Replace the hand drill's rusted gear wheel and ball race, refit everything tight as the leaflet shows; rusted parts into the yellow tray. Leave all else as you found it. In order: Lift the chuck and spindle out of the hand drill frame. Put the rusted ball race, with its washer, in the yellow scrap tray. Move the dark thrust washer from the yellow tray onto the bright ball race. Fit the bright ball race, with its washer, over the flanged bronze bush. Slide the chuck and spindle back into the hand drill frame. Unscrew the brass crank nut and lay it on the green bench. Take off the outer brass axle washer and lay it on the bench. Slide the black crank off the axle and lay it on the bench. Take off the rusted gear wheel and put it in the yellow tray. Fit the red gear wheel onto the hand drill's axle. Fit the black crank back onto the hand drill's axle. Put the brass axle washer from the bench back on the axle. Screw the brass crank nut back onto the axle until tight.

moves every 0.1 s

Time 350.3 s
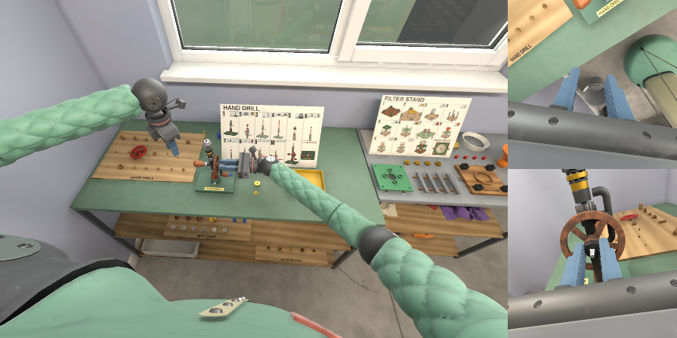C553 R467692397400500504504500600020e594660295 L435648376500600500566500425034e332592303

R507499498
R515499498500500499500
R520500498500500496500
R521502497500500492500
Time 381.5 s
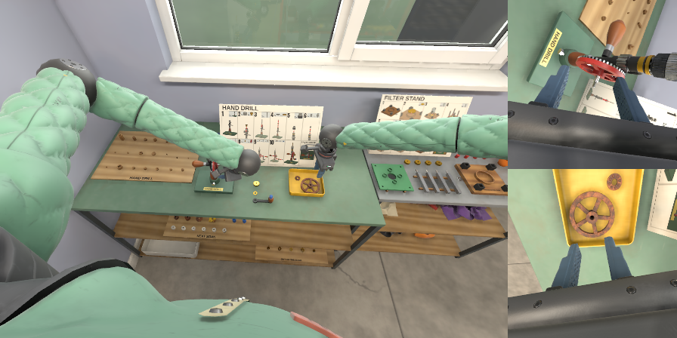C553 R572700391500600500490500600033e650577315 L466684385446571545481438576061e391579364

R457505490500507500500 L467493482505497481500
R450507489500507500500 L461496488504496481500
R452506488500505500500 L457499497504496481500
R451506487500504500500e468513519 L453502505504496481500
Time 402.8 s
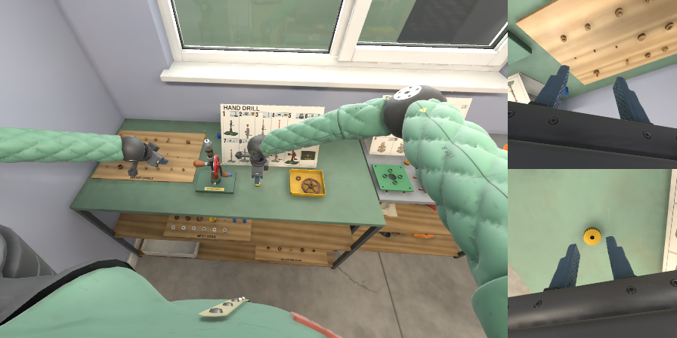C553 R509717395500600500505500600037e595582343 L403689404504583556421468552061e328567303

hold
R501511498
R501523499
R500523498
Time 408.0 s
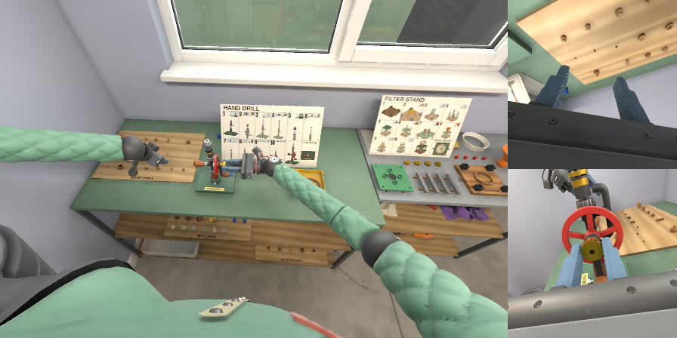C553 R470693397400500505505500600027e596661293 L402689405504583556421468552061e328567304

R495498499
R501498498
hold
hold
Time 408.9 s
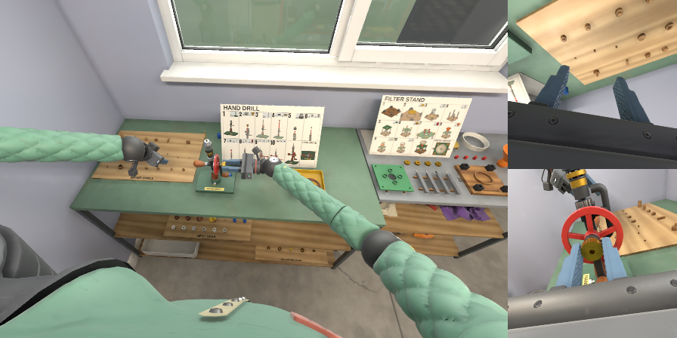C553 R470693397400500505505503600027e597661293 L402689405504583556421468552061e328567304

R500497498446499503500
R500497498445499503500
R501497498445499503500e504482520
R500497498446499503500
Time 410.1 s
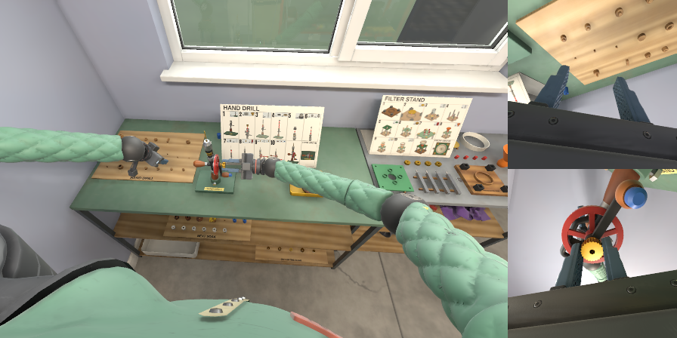C553 R470692396400500505496559419027e607640311 L402689404504583556421468552061e328567303

R500496499446499503500
R500496499446499503500
R500496499446499503500
R500496499445499503500
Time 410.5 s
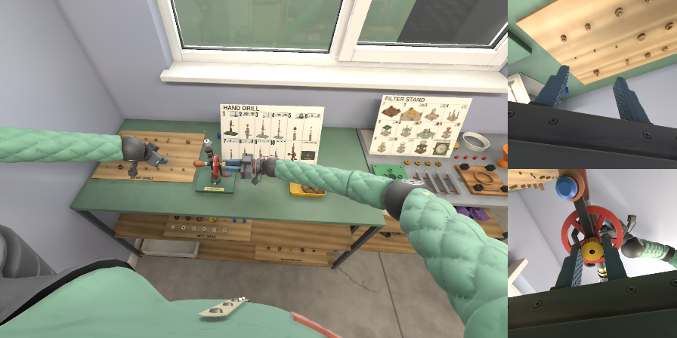C553 R470692396400500505495483402027e608632317 L402689404504583556421468552061e328567303

R500497500446499503500
R500497500446499504500e484479520
R500497500446499504500
R500497500446499503500
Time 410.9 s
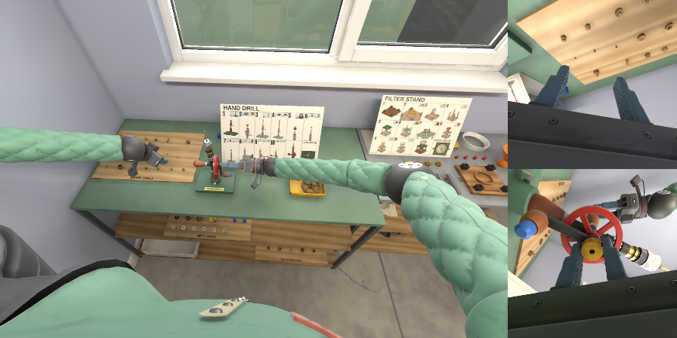C553 R470692397400500505497418442026e606622324 L402689404504583556421468552061e328567303

R500497499445499503500 L501498499
R500497499450500503510
R500497499467500502509
hold
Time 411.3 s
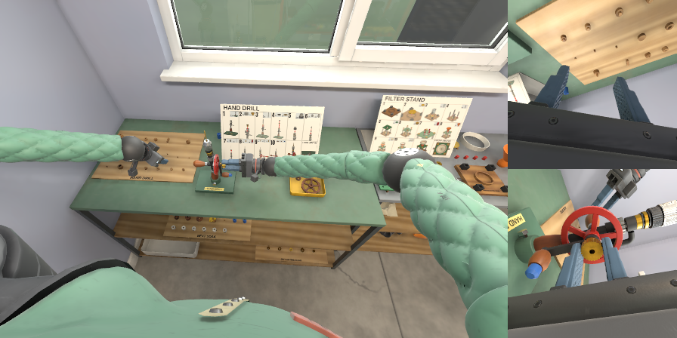C553 R470692397400500504500400507026e604616328 L403689404504583556421468552061e328567303

hold
R501500498504500500500
R501500499523500499500
R501500499544500498500
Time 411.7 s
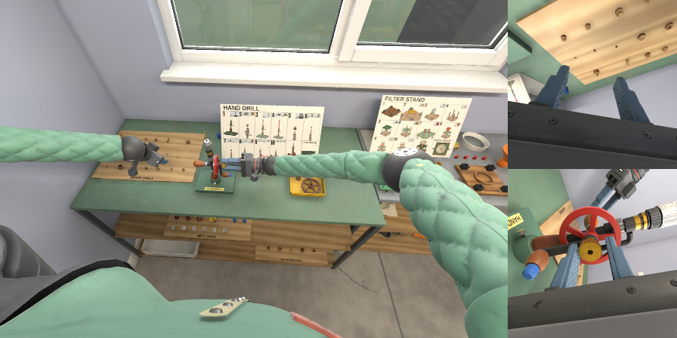C553 R470692397400500504500400495035e604617328 L402689405504583556421468552061e328567303

R501499498555500498500e497521489
R501498498558501498500
R501498498557501497500
R502499498558501497500
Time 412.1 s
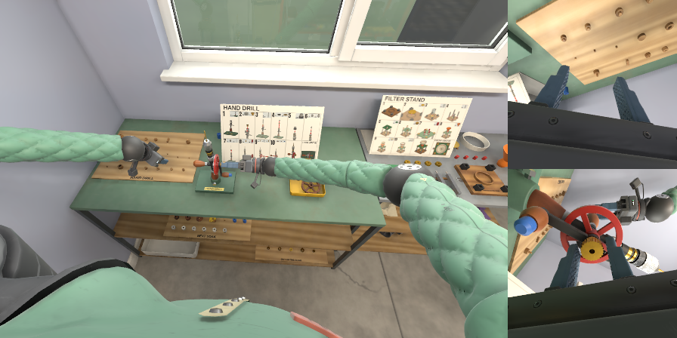C553 R470692397400500504497435424035e606626322 L402689404504583556421468552061e328567303

R501498499557500497500
R501499499557500497500e491520489
R501498499557500498500
R501498499557500498500
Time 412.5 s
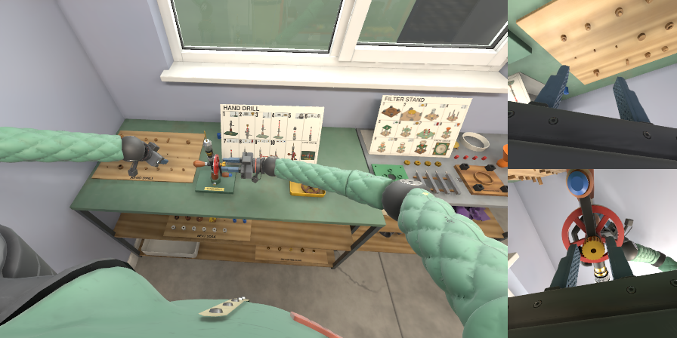C553 R470692397400500504496504400035e607634316 L402689405504583556421468552061e328567304

R501499498556501498500
R501498498557501498500
R501498498557501497500e489518489
R501498499557500497500
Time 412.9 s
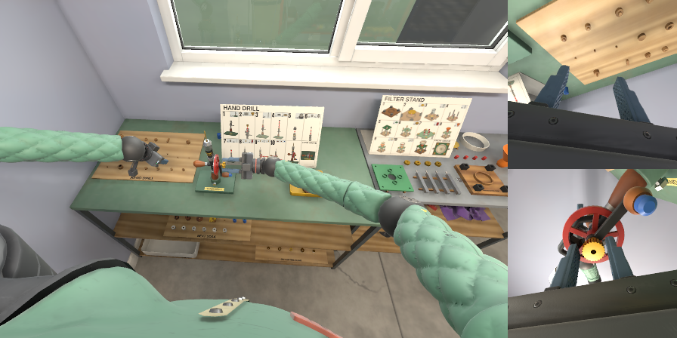C553 R470692397400500504497582443035e606643309 L402689405504583556421468552061e328567304

R501498499557500497500
R501499498558500498500
R501498499557501498500
R501498498556501498500
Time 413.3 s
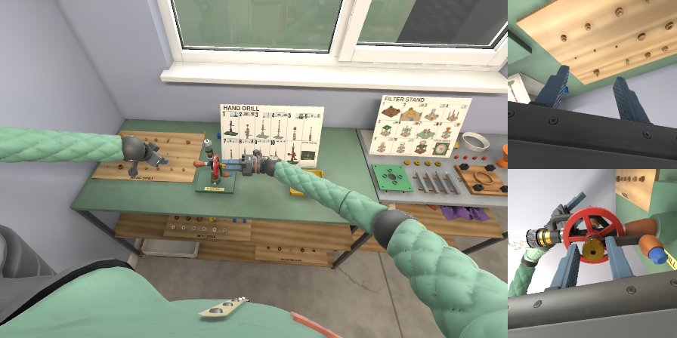C553 R470692397400500504501597524035e603651302 L402689405504583556421468552061e328567304

R501498498556500498500e484515491
R501498498557500497500
R500498499557501497500
R500498498556500498500
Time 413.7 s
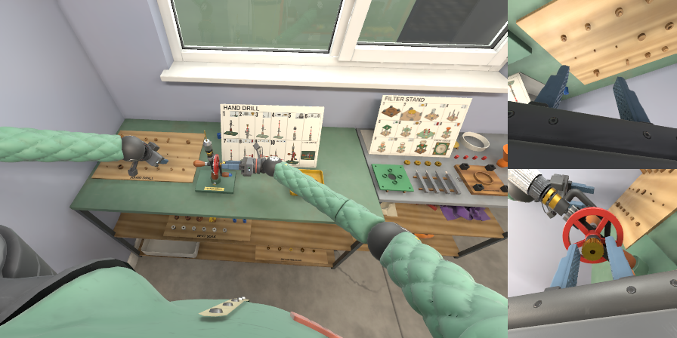C553 R471692397400500504503557582035e599658296 L402689405504583556421468552061e328567304

R500498498556500498500
R501498499553500498500
R501499499534500499500
hold
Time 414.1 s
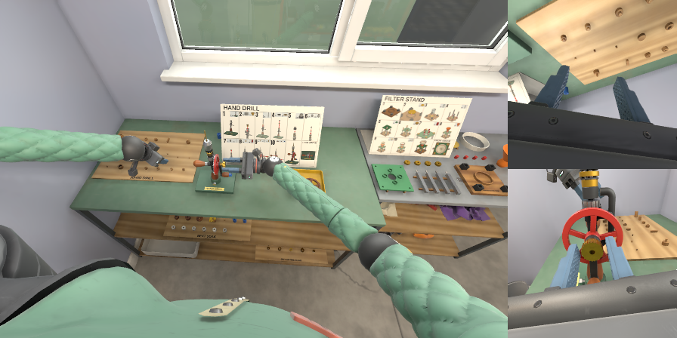C553 R471692397400499504504480598035e594663291 L403689405504583556421468552061e328567304

R501498499502500500500
R501497499500500500465
hold
hold
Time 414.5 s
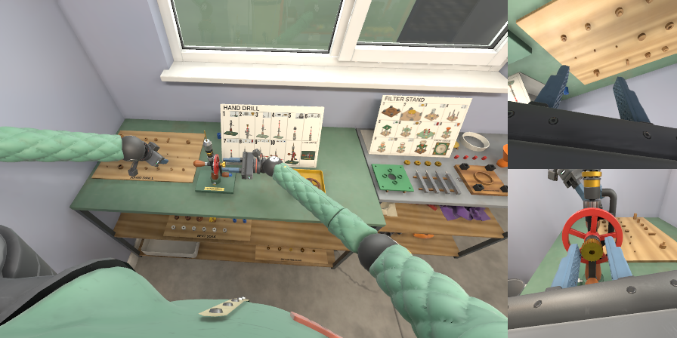C553 R471692397400499504504479598034e594663291 L403689405504583556421468552061e328567304

hold
R500498499496500500500
R500498499477500501500e500491511
R500498499456500502500
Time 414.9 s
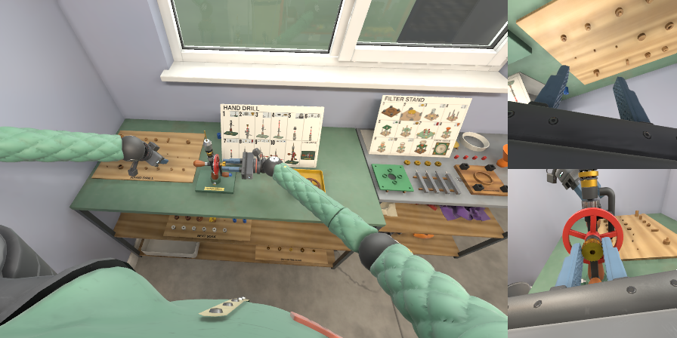C553 R471692397400499504504493600027e595662292 L402689405504583556421468552061e328567304

R500498499446500502500
R500498499444500502500
R500498499442500503500e505482519
R500498498444500503500
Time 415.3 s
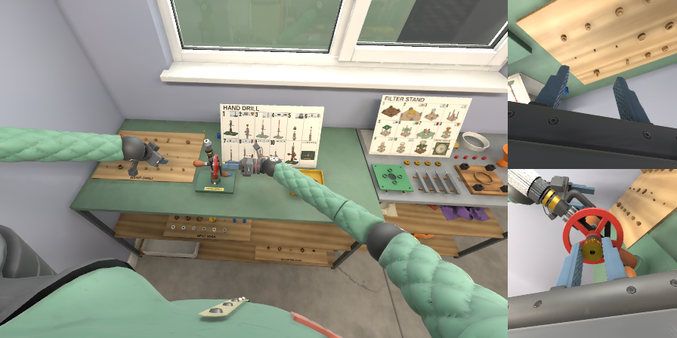C553 R470692397400499504503559581027e600656298 L402689405504583556421468552061e328567304

R500498498444499502500
R500498498443499502500
R500497498444499502500
R500497498443499503500
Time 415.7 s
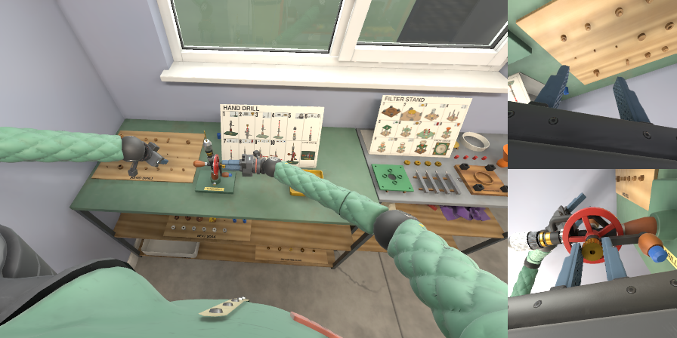C553 R470693397400499504499600500027e604649304 L402689404504583556421468552061e328567303

R500497498443499503500
R500497498443499502500e498477522
R500496498444499503500
R500496498443499503500
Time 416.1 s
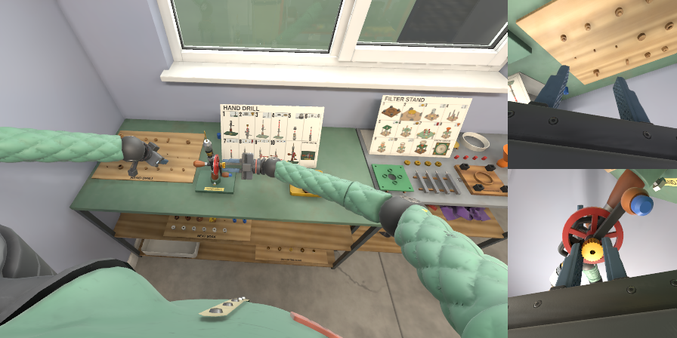C553 R470693397400499505496568426027e607641310 L402689404504583556421468552061e328567303

R500496498443499503500
R500496498443499503500
R500496499444499503500e490477522
R500496499443499503500e489477522
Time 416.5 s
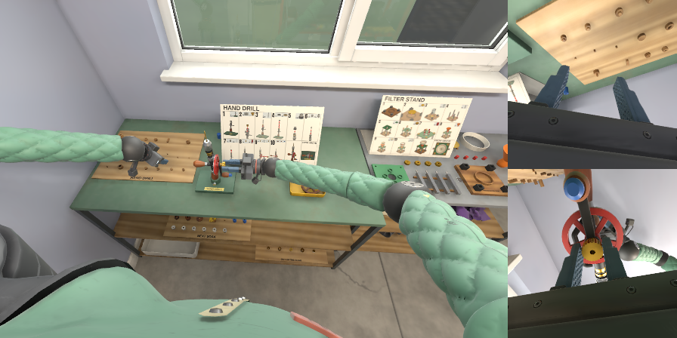C553 R470693396400500505495491401026e607632317 L402689404504583556421468552061e328567303

R500496499443499504500e487478521
R500496499443499504500e486480519
R500496499443499503500
R500496500444500503500
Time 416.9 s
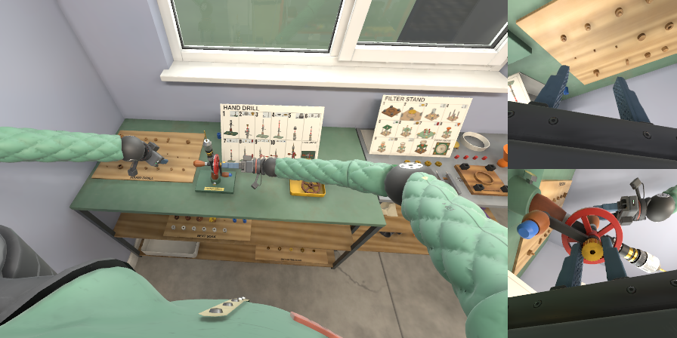C553 R471692396400500504497419441026e606622324 L402689404504583556421468552061e328567303

R500496500444500504500
R500496500447500503510
R500497500467500502508
R500497500487500501500
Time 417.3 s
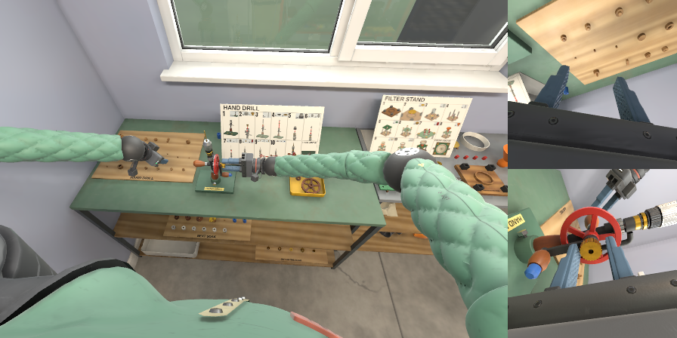C553 R470692397400500504501400506036e604616329 L402689404504583556421468552061e328567303

hold
hold
hold
hold
R500498498524500499500
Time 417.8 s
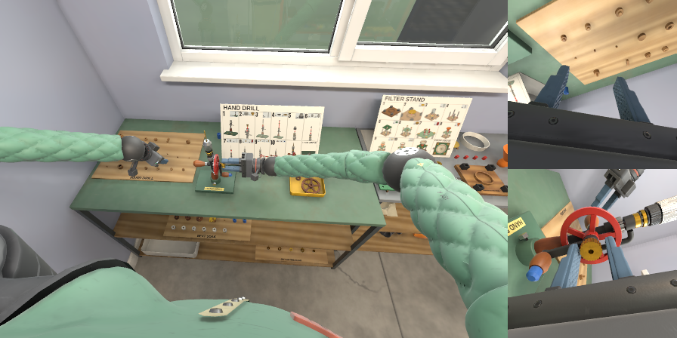C553 R470692397400500504501400508034e604616329 L402689404504583556421468552061e328567303

R500498498547500498500e496517492
R501499498556500498500
R501498500558501498500
R502499499556501497500
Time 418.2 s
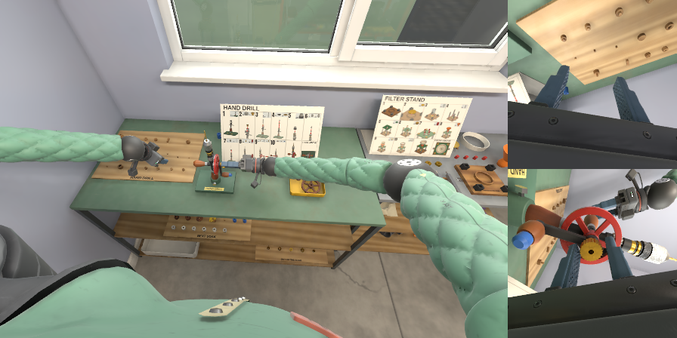C553 R470692397400499504498421439034e606623324 L402689404504583556421468552061e328567303

R502498499557501497500
R501498499557500497500e493520489
R500499498556500497500
R500498499557500498500
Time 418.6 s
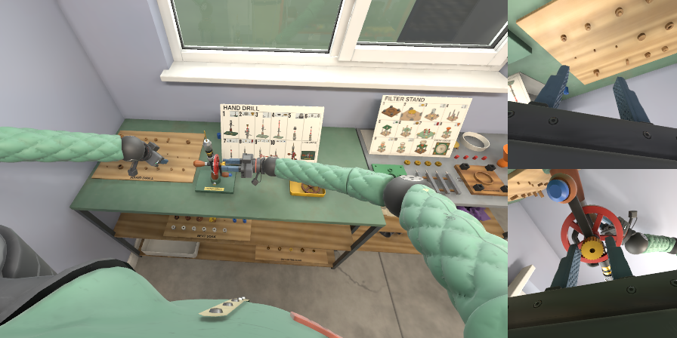C553 R470692397400500504496492400034e607632318 L402689405504583556421468552061e328567303

R501499498557500498500
R501499498558501498500
R501498499556501498500e489518488
R501498499557501497500
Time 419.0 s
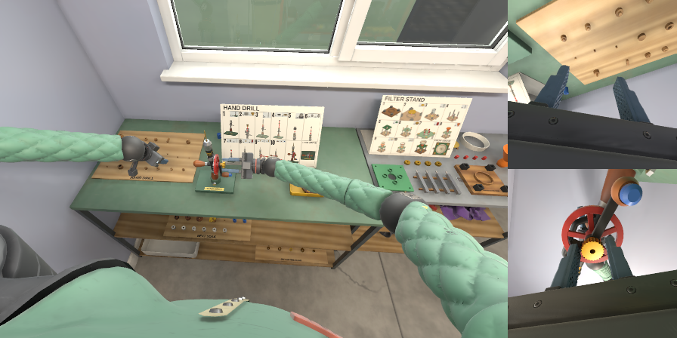C553 R470692397400499504497569428034e606641311 L402689405504583556421468552061e328567304

R501497499557500497500
R500499498556500498500
R500498499556500498500
R501499499556501498500
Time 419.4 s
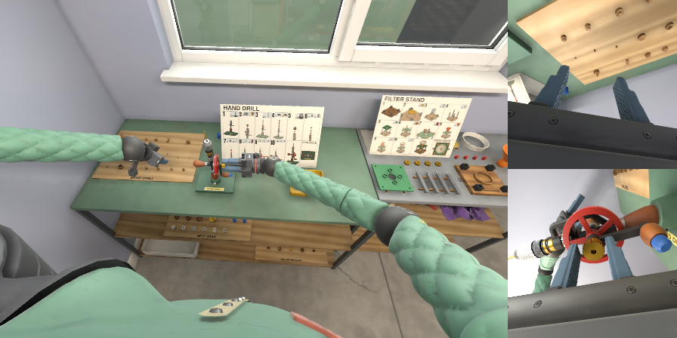C553 R470692397400500504500600503034e604649304 L402689405504583556421468552061e328567304

R501498499556501498500
R500498498557500497500e484515490
R500498498558500497500
R501498499558500498500
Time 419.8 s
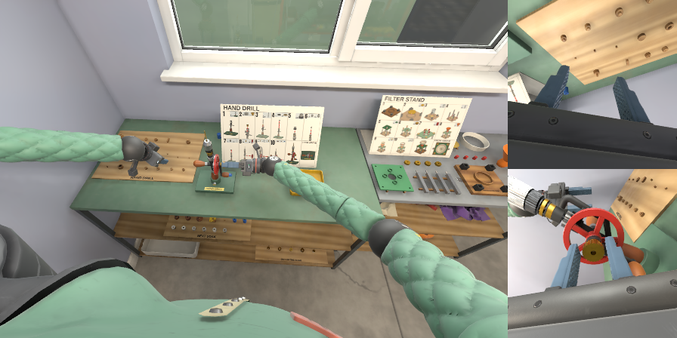C553 R470692397400500504503565576034e600656298 L402689405504583556421468552061e328567304

R500499498556500498500e481513491
R500498499557501498500
R501498499553501498500
R501499498535500498500
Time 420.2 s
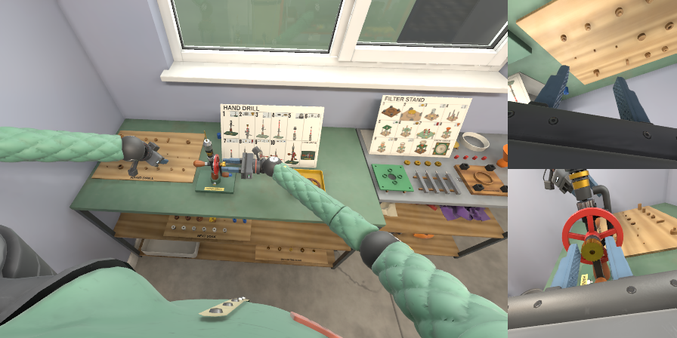C553 R470692397400500504504490599034e595662292 L402689405504583556421468552061e328567304

hold
R500497499502500500500
R500498499500500501465
hold
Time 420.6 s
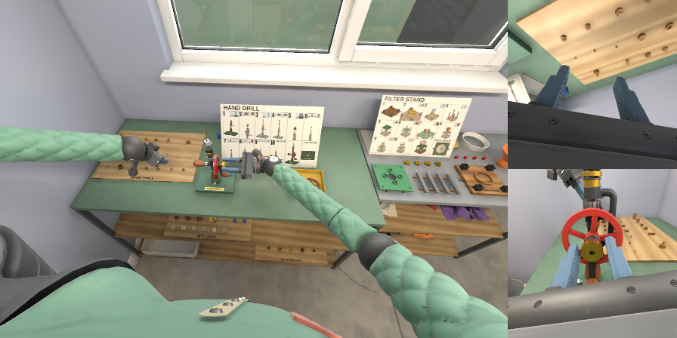C553 R470692397400500504504479598034e594663291 L403689405504583556421468552061e328567304

hold
hold
R501498499496500500500
R501498499477500501500
